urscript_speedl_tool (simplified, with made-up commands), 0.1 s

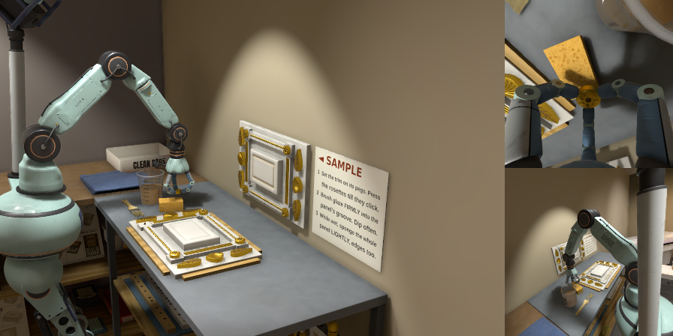R -294 688 2035, 0 100 0, 60 0 80, 30, tips 0 -24 132, 21 10 132, -19 11 132. Base. Camera 755, 0 27 96, 100 -1 0

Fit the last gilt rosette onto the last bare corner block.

speedl(in_tool([-0.119, -0.201, 0.001, -0.02, -0.02, 0.16]), a=5)
rq_move(228)
set_thumb([0.000, 0.000, 0.000])
set_index([0.000, 0.000, 0.000])
set_middle([0.000, 0.000, 0.000])
set_base([0.000, 0.000, 0.00])
